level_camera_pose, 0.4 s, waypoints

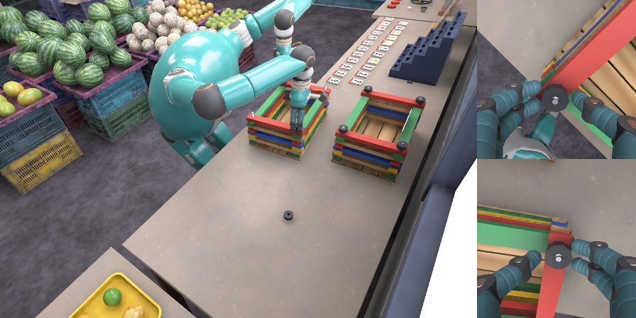R 140 631 802, -1 100 0, -31 -1 -95, 32, tips 0 -25 145, 12 24 146, -12 24 147. L 125 632 1122, 0 100 0, 18 1 -98, 33, tips 0 25 145, 12 -24 146, -12 -24 147. Base. Camera 1585, -7 69 72, 99 10 0
R535658451499600500469499405032t500500500i500500500m500500500 L531658531500600500518501402033t500500500i500500500m500500500 B500500500

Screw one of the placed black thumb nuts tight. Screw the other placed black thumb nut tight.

R535658450499600499554500416032m500499500 L531658531500600500587500451032t500500501
